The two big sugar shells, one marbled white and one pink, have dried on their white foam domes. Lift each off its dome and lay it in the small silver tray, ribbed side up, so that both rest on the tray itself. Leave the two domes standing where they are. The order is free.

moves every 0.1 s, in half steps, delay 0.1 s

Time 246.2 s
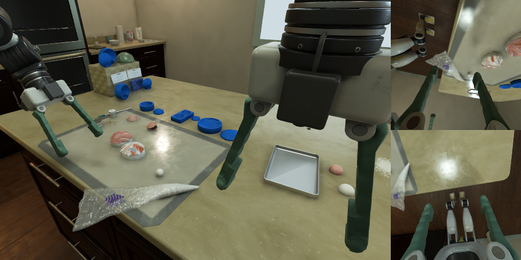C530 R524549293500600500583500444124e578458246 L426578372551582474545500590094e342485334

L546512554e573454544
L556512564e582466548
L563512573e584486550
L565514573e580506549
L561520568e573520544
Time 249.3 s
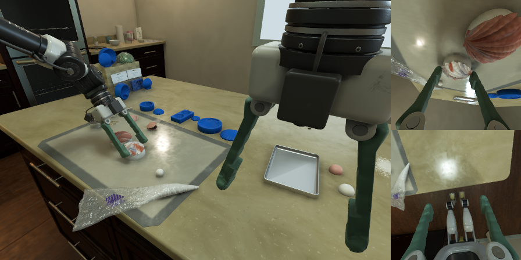C530 R524549294500600500583500444124e578457246 L450598397552582475543500590075e378490356

L500454500
L500454500
L500472500
hold
hold
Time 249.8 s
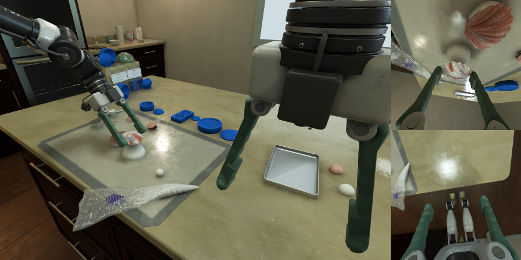C530 R524549293500600500583500444124e578457246 L450590397552582475543500590075e376485354

hold
L495488495500484498500
L488476490499470496500
L480478485499464492500
L475488483497464490500
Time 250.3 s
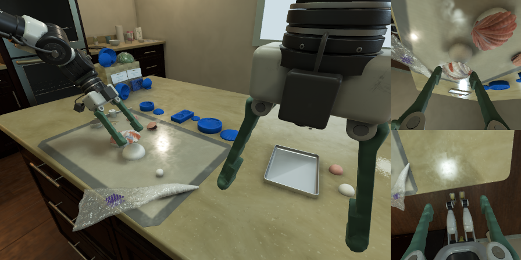C530 R524549293500600500583500444124e578457246 L447586395558580485525500597075e363485349

L475494483498466486500
L477496483498468484500
L477496481498468484500
L477496481500468484500
L479496483500472486500
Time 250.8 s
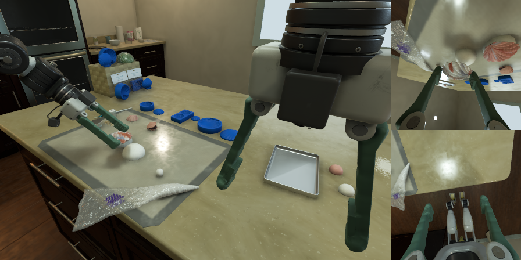C530 R524549294500600500583500444124e578457246 L441585390570571505493500600075e338501333

L482496487500474488500
L484496486502474488500e449618427
L480498485502470488500e457620417
L475496481502468490500
L475494479505466491500e481602416
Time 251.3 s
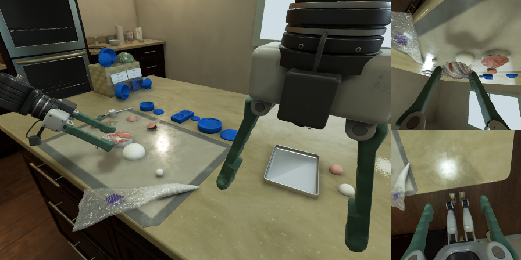C530 R524549294500600500583500444124e578457246 L435584386574562527466500594075e324532313

L482496476503468493500e489584425
L498496472501474496500e494552448
L522496474500482498500
L554496482
L571498487500498500500
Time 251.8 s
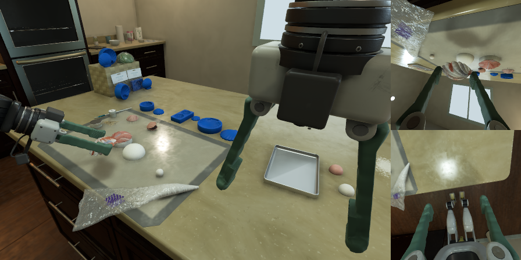C530 R524549293500600500583500444124e577457246 L438582379569559543447501585075e324543304

L564502493
L554500494
L550500497
L546500497
L540500496
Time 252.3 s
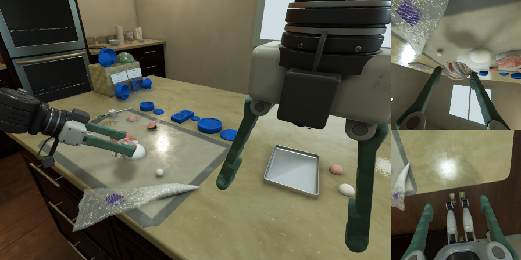C530 R524549293500600500583500444124e577457246 L454582378568559543446500584075e329533320

L532500497e521492529
L530500500e522512523
L530500498e525534517
L532500497e528546514
L534500497e533546515
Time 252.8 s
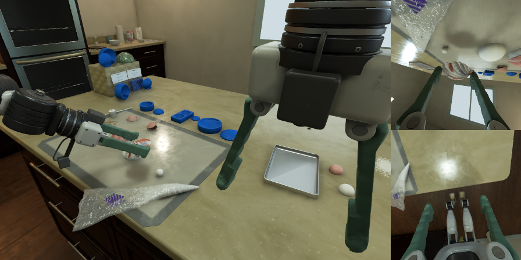C530 R524549294500600500583500444124e577457246 L462582377569559543447500585075e336538326

L542500498
L556500496498500502500
L564500495499500504500
L570500496497500505500
L578502494495500507500
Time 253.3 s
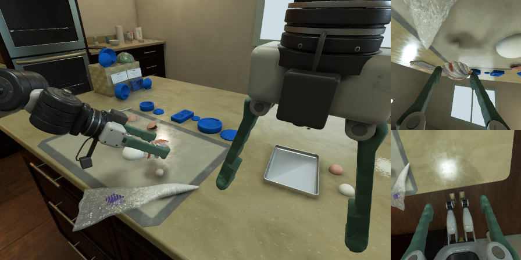C530 R524549294500600500583500444124e577457247 L478583376567561542447500585075e354553335

L586500493495500507500
L596500492495500509500
L602500491494500511500
L602500491494500513500
L602502491492500513500e636470543
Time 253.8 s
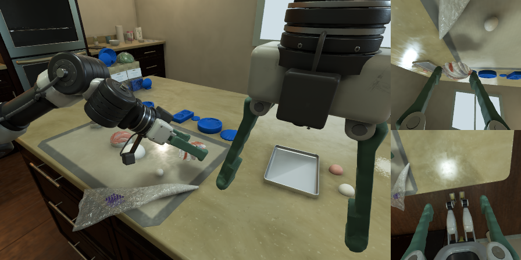C530 R524549294500600500583500444124e577457247 L505583374562569539447500585075e391558348

L604502491492500511500e622440543
L602500491494498511500e613422540
L600500491494500511500e609416528
L602500491492500511500e608414516
L602500491493500509500e606414507
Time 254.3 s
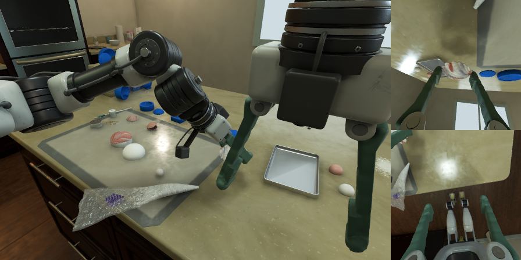C530 R524549294500600500583500444124e577457246 L533583371553578534447500585075e423538357

L602502491495500509500e604434493
L602504491495500507500e605464474
L602506491e600478465
L596514492498500500500
L584522492
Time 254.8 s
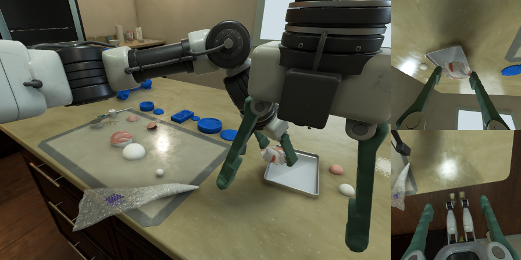C530 R524549294500600500583500444124e577457247 L561585369548582531446500584075e451527350

L560528493
L536532497e529522478
L516522498
L506510497
L500504500
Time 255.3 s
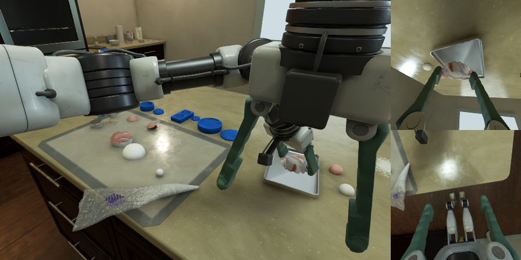C530 R524549294500600500583500444124e578457246 L570591368548582531446500584075e459529344

hold
hold
L498520500
L496538503
L498542502
